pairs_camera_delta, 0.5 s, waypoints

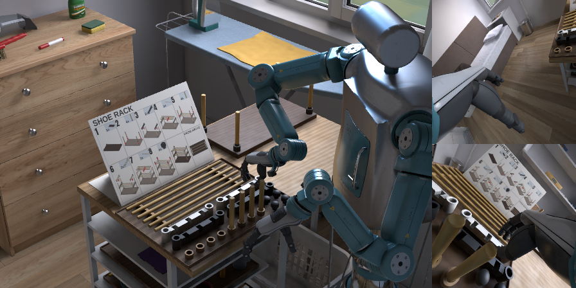R 117 118 2257, -15 77 62, -72 -52 46, 27, tips 15 26 124, 24 68 125, 6 68 126. L 135 268 1727, 0 85 52, 98 -9 15, 96, tips 15 12 123, 21 -106 124, 4 -106 125. Base. Camera 1362, 0 -85 -52

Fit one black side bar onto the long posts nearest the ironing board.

R: position x=+10 y=+17 z=-9 rotation rx=+0.5 ry=+3.0 rz=+1.5 grip=+1 thumb thumb_x=+0 thumb_y=+0 thumb_z=+0 index index_x=+0 index_y=-1 index_z=+0 middle middle_x=+1 middle_y=-1 middle_z=+0 | L: position x=+1 y=+0 z=+0 rotation rx=+0.1 ry=+0.0 rz=+0.1 | base forward=+0 left=+0 turn_left=+0.0
